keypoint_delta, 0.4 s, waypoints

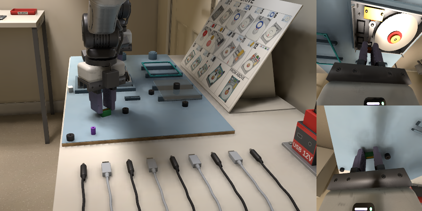R -119 313 714, 0 100 0, 77 0 64, 23. L -118 289 948, 0 100 0, -99 0 -17, 13. Base. Camera 347, 1 40 92, 100 -3 0

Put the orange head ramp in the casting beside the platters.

R500500500517500515483500486 L501503499512499502487500499 B500500500
